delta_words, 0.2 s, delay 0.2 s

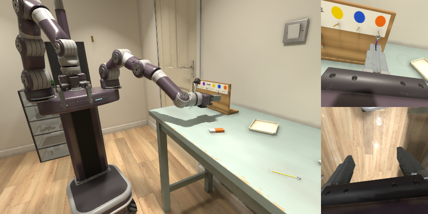R -368 166 680, 0 100 0, 80 0 60, 94. L 288 222 839, 91 12 41, 41 1 -91, 1. Base. Camera 322, -2 29 96, 100 6 0

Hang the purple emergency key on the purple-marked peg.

R right 0 tipaway 0 L left 44 up 1 away 64 tipaway 0 close 1 B500500500
